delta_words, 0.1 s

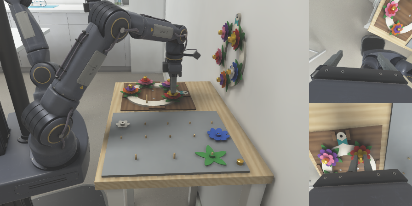R 81 414 917, 0 100 0, 6 0 -100, 17. L -263 221 1136, 0 100 0, 37 0 -93, 110. Base. Camera 473, 1 47 89, 100 -1 0

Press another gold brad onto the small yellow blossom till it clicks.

R away 1 open 15 L right 0 tipaway 0
